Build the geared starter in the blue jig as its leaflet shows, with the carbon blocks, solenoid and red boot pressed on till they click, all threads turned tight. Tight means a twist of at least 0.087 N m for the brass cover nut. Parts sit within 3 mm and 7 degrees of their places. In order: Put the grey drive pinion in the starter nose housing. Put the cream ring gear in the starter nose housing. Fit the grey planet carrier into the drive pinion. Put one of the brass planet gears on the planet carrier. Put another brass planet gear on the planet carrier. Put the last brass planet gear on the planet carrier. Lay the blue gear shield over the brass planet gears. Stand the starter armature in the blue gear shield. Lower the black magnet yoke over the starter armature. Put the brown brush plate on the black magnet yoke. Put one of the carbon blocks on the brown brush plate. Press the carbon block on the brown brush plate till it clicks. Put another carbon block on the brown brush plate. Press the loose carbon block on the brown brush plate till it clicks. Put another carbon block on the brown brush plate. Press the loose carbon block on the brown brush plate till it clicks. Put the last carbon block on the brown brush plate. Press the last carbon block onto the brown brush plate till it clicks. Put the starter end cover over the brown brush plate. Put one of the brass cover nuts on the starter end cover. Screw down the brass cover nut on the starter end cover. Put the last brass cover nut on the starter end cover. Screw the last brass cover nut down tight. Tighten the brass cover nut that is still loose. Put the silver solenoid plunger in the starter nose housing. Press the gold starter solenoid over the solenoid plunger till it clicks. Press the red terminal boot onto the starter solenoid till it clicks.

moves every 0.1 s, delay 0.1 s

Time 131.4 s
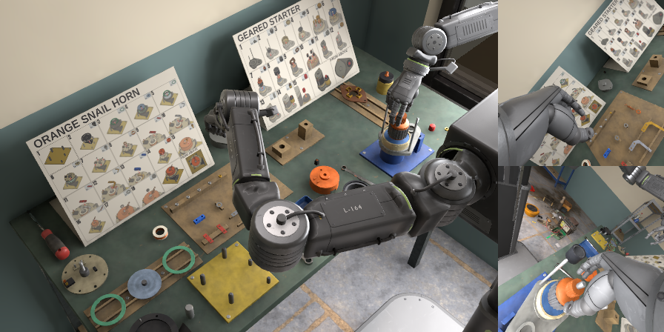C548 R601745518501600501438502422051t513508605i520571606m506571605r492534555l482533550e684683547 L488720471500600500544500410014t513479604i513442606m505463562r492466555l482467549e513682377

R488470481500497500500
R478477468500494500500t500494500i500506500m500506500e467485506
R469486457500493500500e452486507
R465494451499492500500t500494500i500506500m500505500e442488505
R463498448499491501500t500493500i500507500m500506500e438492502
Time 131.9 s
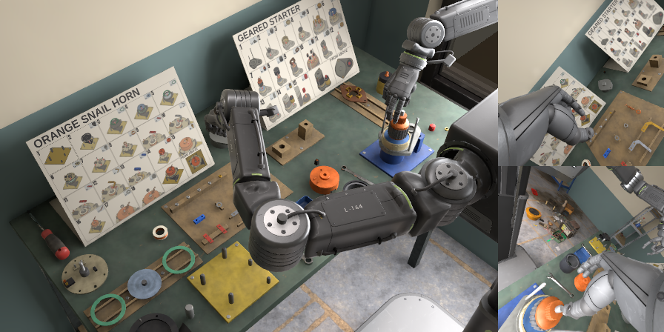C548 R594736509501600502442502418059t513503605i520575606m506575605r492534555l482533550e675678548 L488720471500600500544500410014t513479604i513442606m505463562r492466555l482467549e513682377

R463500447499491501500t500494500m500506500e436495498
R464500447499491501500t500492499i500508499m500509500e435496493
R464505448499492501500t500495499i500504499m500506499e436500489
R466512450499492502500t500494499i500506499m500507500e438506485
R471526459499493502500i500504499e447515485
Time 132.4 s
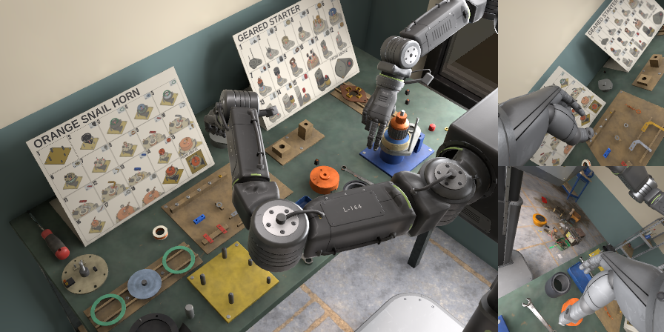C548 R577736485501600501454502411080t513493604i520585605m506586605r492534555l482533550e642676545 L488721471500600500544500410014t513479604i513442606m505463562r492466555l482467549e513682377

R481542471t500497499e461523488
R490554484499498501500e473531491
R497560493499499501500e484535494 Le500499501
R500556498e491535496
R502547500e495529497
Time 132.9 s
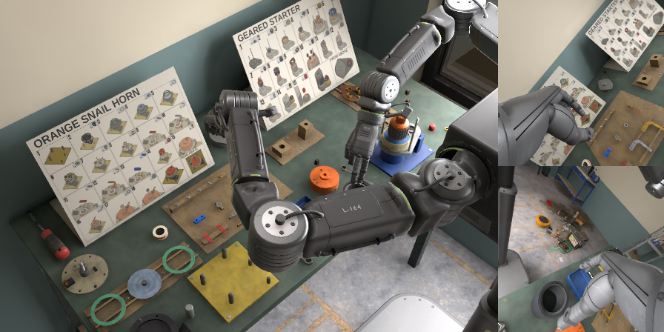C548 R569756475501600500459500409080t513490603i520586605m506590606r492534555l482533550e630687541 L488721471500600500544500410014t513479604i513442606m505463562r492466555l482467549e513682377

R502531500
R502517500
hold
hold
hold
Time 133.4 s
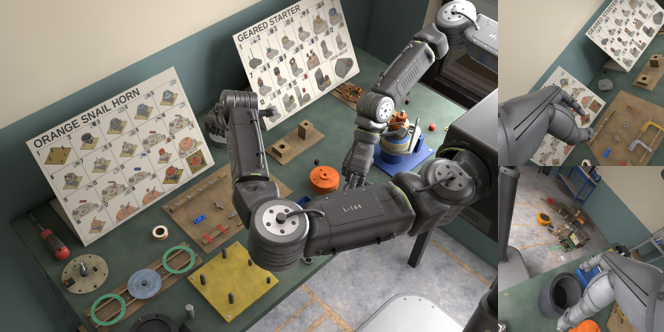C548 R570766475500600500460500409080t513489603i520586605m506590606r492534555l482533550e629692540 L488720471500600500544500410014t513479604i513442606m505463562r492466555l482467549e513681377

hold
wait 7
R502510500
R502520500
R502524500
R502521500
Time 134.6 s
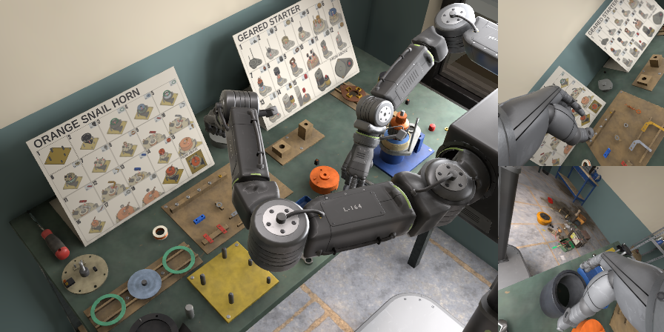C548 R570771476500600500459500409080t513489603i520587605m506590606r492534555l482533550e629696540 L488720471500600500544500410014t513479604i513442606m505463562r492466555l482467549e513681377

R502513500
hold
hold
Rt500508502i500497501m500497500
Rt500510502i500495501m500495500
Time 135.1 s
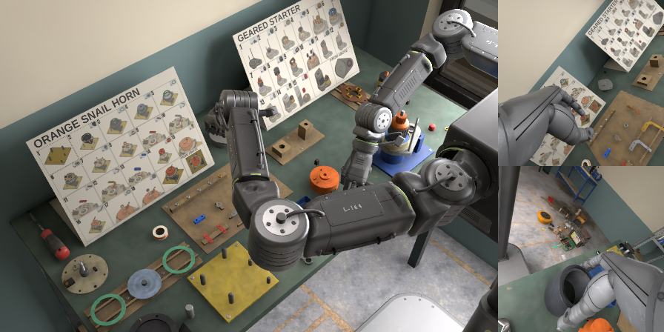C548 R570775476500600500459500409080t513490603i520587605m506589606r492534555l482533550e629698540 L488720471500600500544500410014t513479604i513442606m505463562r492466555l482467549e513681377

Rt500509501i500495500
R501500500i500502500m500496500
Rt500499500m500496500
Rm500496499
Rm500496500
Rm500495500
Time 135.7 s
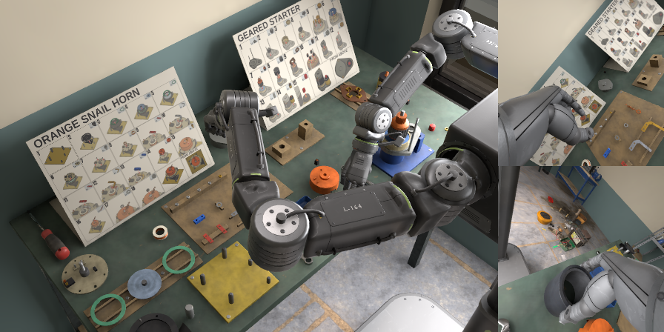C548 R570775476500600500459500409076t513495605i520586605m506581605r492534555l482533550e629698539 L488720471500600500544500410014t513479604i513442606m505463562r492466555l482467549e513681377

Rm500495500
Rt500510501i500496501
Rt501530501i499487503m499486499r500500498l501501498
Rt502548494i499477503m499477497
Rt503552491i498475502m499474495r500500498
Rt503551490i498476502m500473495r500500498l500500498
Rr500500498
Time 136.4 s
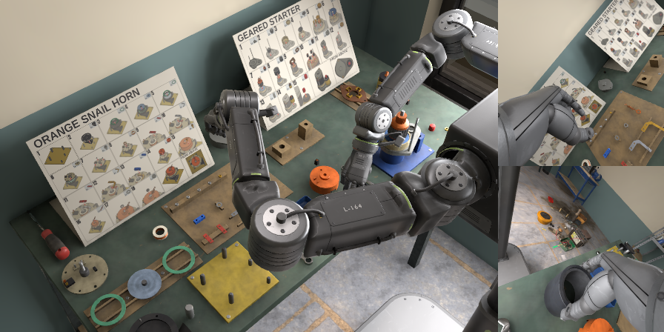C548 R570775476500600500460500409068t513500605i520581607m505579605r492534553l482534548e629698540 L488720471500600500544500410014t513479604i513442606m505463562r492466555l482467549e513681377

Rr500500498l500500498
Rr500500498l500500498
hold
Rr500500498l500501498
R501492499
R501479499r500501498l500501498e501484503
R501460499e503473505
R501443500e507464507
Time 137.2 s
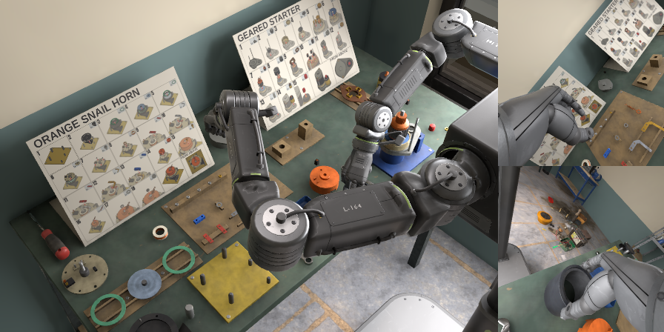C548 R570771476500600500459500409068t514500605i520582606m505580605r492535549l482535544e629694540 L487721471500600500544500410014t513479604i513442606m505463562r492466555l482467549e513681377

R502430500m500472494r500501499l500501499e509461506 Le499498503
R502426500e510460505 Le500502501
R502425499e509462502
R502426499e509464500
R503427502e513466501
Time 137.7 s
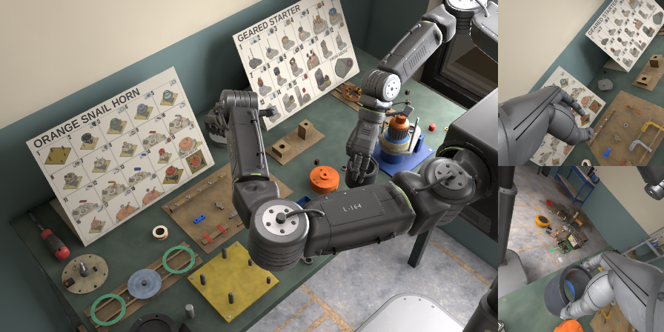C548 R570746476500600500459500409068t514500605i520582606m505580605r492536548l481535543e632681542 L488721471500600500544500410014t513479604i513442606m505463562r492466555l482467549e513682377

R507429507e518470502
R516438519500501500500e530476506
R527454533500502500500e544488511
R536472546500503499500e554499513
R541486553500503499500t501549489r500501499e561507513
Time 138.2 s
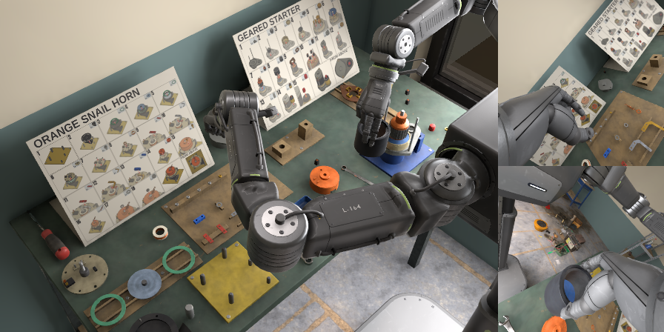C548 R575718483500600500458500409068t514500605i520582606m505580605r492536548l481536543e648669546 L487721471500600500544500410014t513479604i513442606m505463562r492466555l482467549e513682377

R543494556e561511509
R543497557501503499500e561513505
R543502556e559515501
R542508555501503499500e554515497
R536522546e543517496
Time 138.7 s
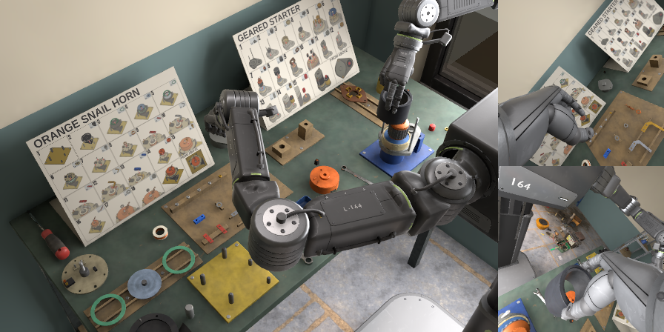C548 R590717505500600501455500411068t512500605i521582606m505580605r492537547l481536542e669673548 L488720471500600500544500410014t513479604i513442606m505463562r492466555l482467549e513682377

R526539533501502499500e528520497
R516548519e515521499
R508546509e504516500
R503532503t504549490i497478501
R501516500
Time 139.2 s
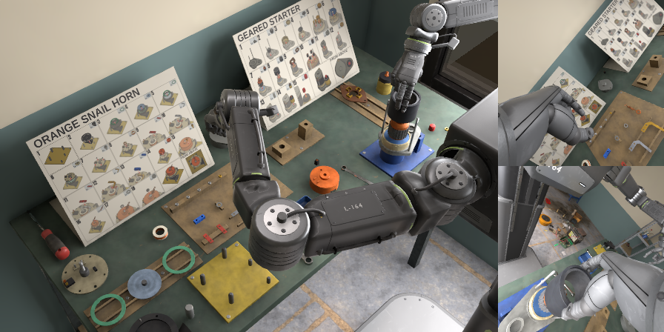C548 R601735518501600501452501412068t512500605i521582606m505580605r492537547l481536542e682682547 L488721472500600500544500410014t513479604i513442606m505463562r492466555l482467549e513682377

hold
R502499498500500500500
hold
hold
hold
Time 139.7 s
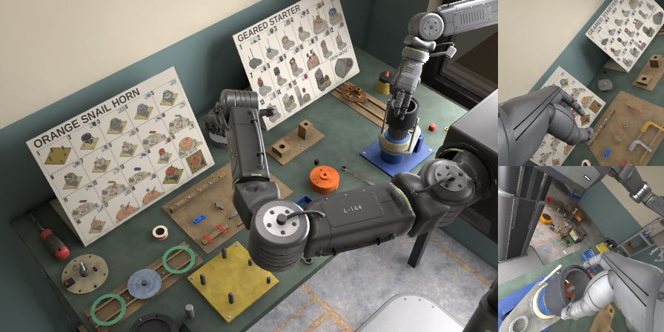C548 R601737518501600501453501412067t513500605i520581606m505580605r492537547l481536542e682683547 L488720471500600500544500410014t513479604i513442606m505463562r492466555l482467549e513682377

hold
R500497499
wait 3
R501500499
R501503499
R501505499
R501505499
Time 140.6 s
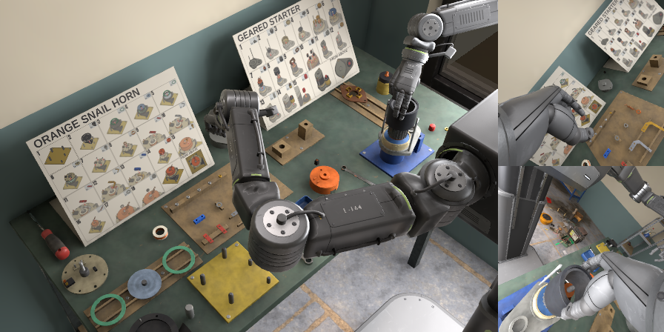C548 R601739518501600501452502412067t513500605i520581606m505580605r492537547l481536542e681683547 L488720471500600500544500410014t513479604i513442606m505463562r492466555l482467549e513682377

R501505499
R502504499
R502502499
hold
hold
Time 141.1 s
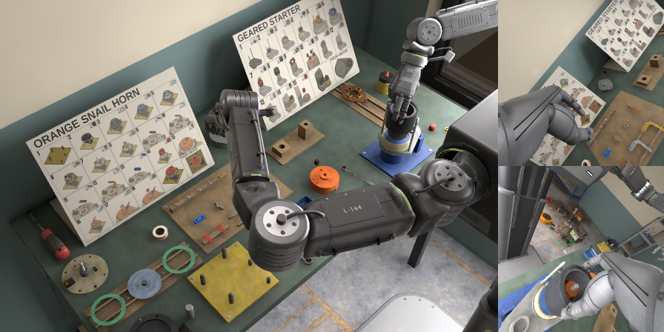C548 R601741518501600501453501412067t513500605i520581606m505580605r492537547l481536542e681685547 L488720471500600500544500410014t513479604i513442606m505463562r492466555l482467549e513682377

hold
R501503499
R501509499
R501515499500500501500
R501517499
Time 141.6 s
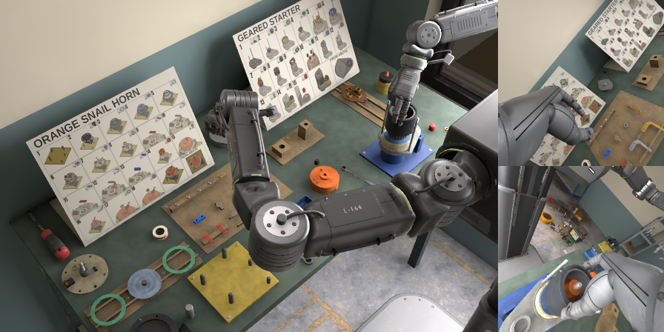C548 R601745518501600501453501412067t513500605i520581606m505580605r492537547l481536542e681686548 L488720471500600500544500410014t513479604i513442606m505463562r492466555l482467549e513682377

R502517499
R502515499
R502509499
R501503499
hold
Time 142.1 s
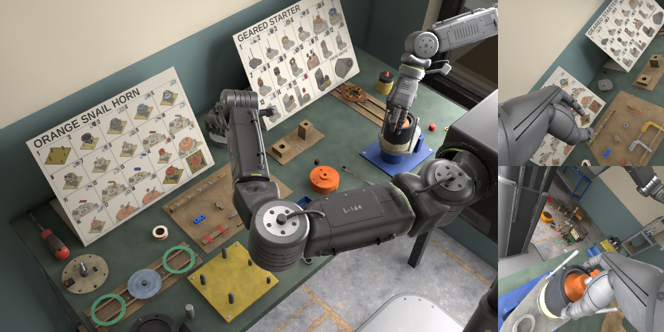C548 R601751518501600501453501412067t513500605i520581606m505580605r492537547l481536542e681689548 L488720471500600500544500410014t513479604i513442606m505463562r492466555l482467549e513682377

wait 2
R501499499t500526499i498490502m501485499
Rt500499500i500499500m500499500
Ri500501500m500501500
Rt500499500m500501500
R501499500t500500501i500501500m500502500
Rt500499500i500501500m500503500
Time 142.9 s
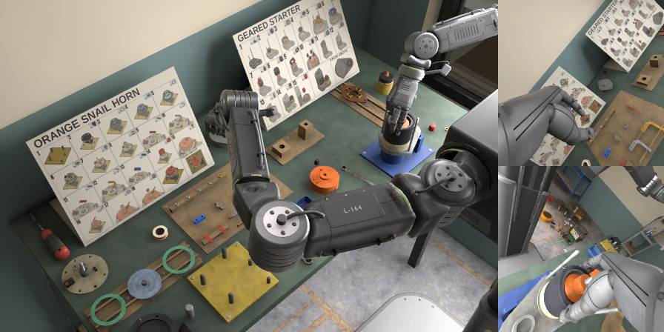C548 R601751518500600501453501412074t513497605i520585606m505582606r492537547l481536542e681689548 L488720471500600500544500410014t513479604i513442606m505463562r492466555l482467549e513682377

Rt500494499i500503499m500508500r500499503l500499503
Rt500493498i500504499l500499502
Ri499504498r500498506l501498505
Rr500499502l501498503
Ri500502500r500498503l501499504
Rr500499503l500499503
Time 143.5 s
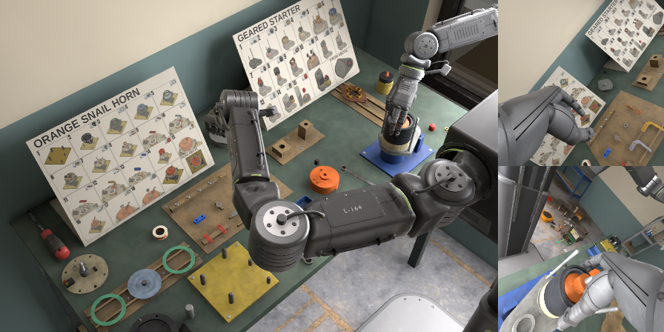C548 R601751518500600501453501412080t513490603i520588604m505590606r492535552l482533547e681689548 L488721471500600500544500410014t513479604i513442606m505463562r492466555l482467549e513682377

Rr500499503l500500502
hold
Rr500500501l500500501
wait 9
R501494499
R501489499
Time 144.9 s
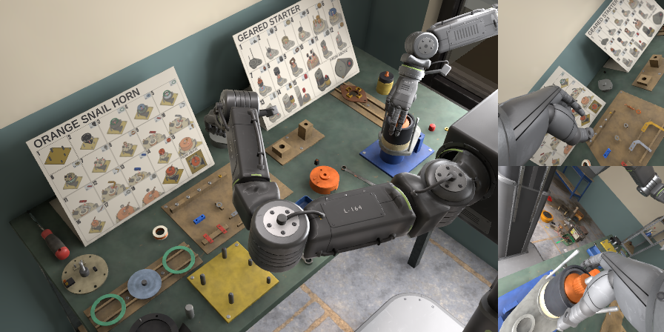C548 R601751518500600501453501412080t513489603i520590604m505590606r492533555l482533550e681689548 L488720471500600500544500410014t513479604i513442606m505463562r492466555l482467549e513682377

R501486499
R501486499e500492500 Le500500500
hold
R501495500
hold
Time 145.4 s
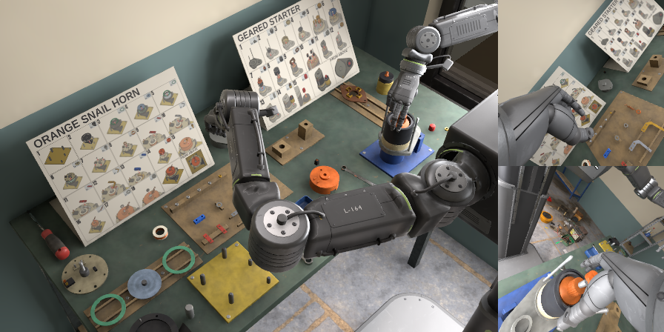C548 R601746518500600501452501412080t513489603i520590604m505590606r492533555l482533550e681687547 L488720471500600500544500410014t513479604i513442606m505463562r492466555l482467549e513682377

hold
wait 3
Ri499500500m500496500
Ri497500500m499478497
Ri495500500m499456482
Ri494499500m500453462
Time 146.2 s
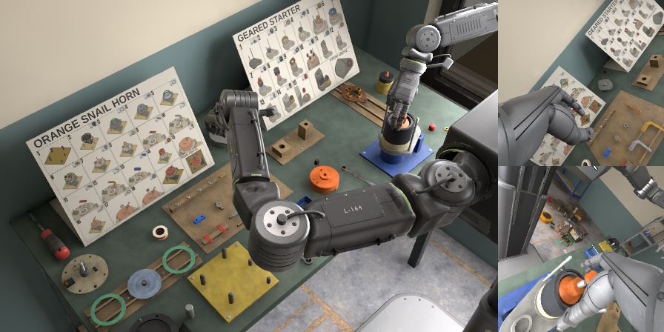C548 R601746518500600501452501412080t513489603i518590604m504577605r492533555l482533550e681686548 L488720471500600500544500410014t513479604i513442606m505463562r492466555l482467549e513682377

Rm501469464
hold
Ri499500500
Rm500499495
Rm500500496
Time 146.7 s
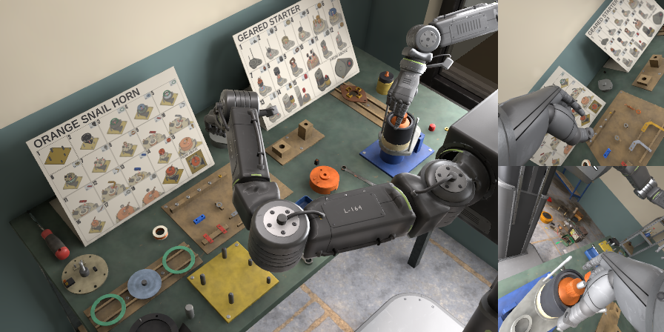C548 R601746518500600501453501412061t513489603i513589604m505536566r492533555l482533550e681686548 L488720471500600500544500410014t513479604i513442606m505463562r492466555l482467549e513682377

R501498499
R501489500
R501478504501501500500
R501470517501504501500
R500470533501507501500
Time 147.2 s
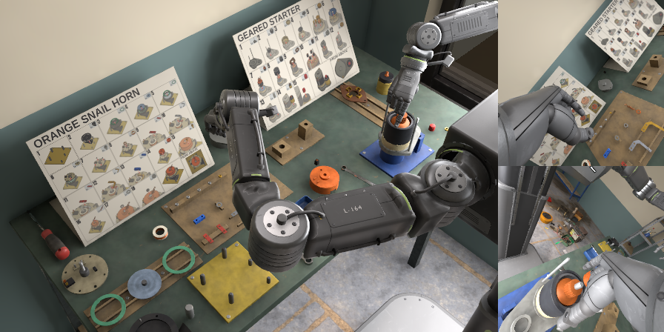C548 R601743519500600501452501412061t513489603i513589604m505537563r492533555l482533550e682685547 L488720471500600500544500410014t513479604i513442606m505463562r492466555l482467549e513682377

R500478548501510502500
R500488557501512502500e507497498
R500496560501513502500e503497499
R500499562501513502500
R500502562502513502500
